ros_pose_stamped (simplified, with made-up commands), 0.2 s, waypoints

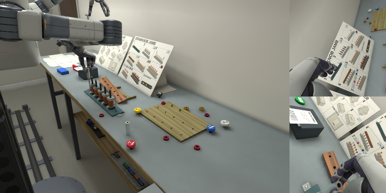R 365 174 142, 4 0 -100, 78 63 3, 9, tips 14 35 124, 24 59 125, 5 59 125, -10 42 56, -22 42 51. L 511 377 432, 0 0 -100, -77 64 0, 96, tips 15 12 123, 21 -106 124, 4 -106 125, -13 -107 122, -28 -104 102. Base. Camera 148 -1027 509, 40 81 -42, 90 -44 -1
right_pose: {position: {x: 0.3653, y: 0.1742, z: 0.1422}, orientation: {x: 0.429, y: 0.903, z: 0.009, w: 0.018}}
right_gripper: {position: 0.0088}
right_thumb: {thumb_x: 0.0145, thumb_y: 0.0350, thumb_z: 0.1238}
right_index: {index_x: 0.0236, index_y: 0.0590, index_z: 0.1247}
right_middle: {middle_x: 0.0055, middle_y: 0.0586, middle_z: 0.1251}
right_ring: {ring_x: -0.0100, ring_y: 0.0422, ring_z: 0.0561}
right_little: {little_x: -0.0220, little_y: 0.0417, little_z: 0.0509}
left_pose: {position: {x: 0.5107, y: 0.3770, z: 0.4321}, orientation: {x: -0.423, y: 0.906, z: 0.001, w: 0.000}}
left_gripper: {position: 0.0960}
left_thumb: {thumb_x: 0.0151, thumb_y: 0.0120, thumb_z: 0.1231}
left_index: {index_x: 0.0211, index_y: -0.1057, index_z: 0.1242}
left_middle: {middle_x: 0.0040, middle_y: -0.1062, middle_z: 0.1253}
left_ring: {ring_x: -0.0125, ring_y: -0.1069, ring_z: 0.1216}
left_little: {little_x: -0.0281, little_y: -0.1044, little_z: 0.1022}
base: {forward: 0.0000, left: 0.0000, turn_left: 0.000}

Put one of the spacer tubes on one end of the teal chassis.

right_pose: {position: {x: 0.3654, y: 0.1741, z: 0.1175}, orientation: {x: 0.429, y: 0.903, z: 0.008, w: 0.022}}
right_gripper: {position: 0.0000}
right_thumb: {thumb_x: 0.0162, thumb_y: 0.0445, thumb_z: 0.1205}
right_index: {index_x: 0.0226, index_y: 0.0535, index_z: 0.1229}
right_middle: {middle_x: 0.0055, middle_y: 0.0538, middle_z: 0.1232}
right_ring: {ring_x: -0.0105, ring_y: 0.0417, ring_z: 0.0567}
right_little: {little_x: -0.0216, little_y: 0.0417, little_z: 0.0507}
left_pose: {position: {x: 0.5108, y: 0.3770, z: 0.4321}, orientation: {x: -0.423, y: 0.906, z: 0.001, w: 0.000}}
base: {forward: 0.0000, left: -0.0001, turn_left: 0.000}
